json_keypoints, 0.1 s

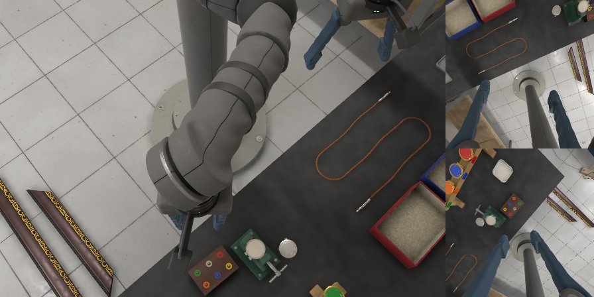R 566 -389 220, 0 -1 -100, -59 -81 1, 47. L 492 -6 290, 0 0 -100, -47 -88 0, 124. Camera 715 -454 880, -32 24 -92, 59 81 1
{"right": {"points": [566.7, -388.5, 339.8, 585.8, -362.2, 219.5, 546.6, -416.2, 220.0]}, "left": {"points": [491.6, -6.4, 409.6, 457.6, -69.7, 289.6, 525.8, 57.1, 289.7]}}

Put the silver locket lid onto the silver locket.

{"right": {"points": [608.3, -339.6, 311.8, 629.8, -313.9, 191.8, 587.0, -365.1, 191.7]}, "left": {"points": [491.6, -6.1, 409.6, 457.5, -69.6, 289.6, 525.8, 57.2, 289.6]}}
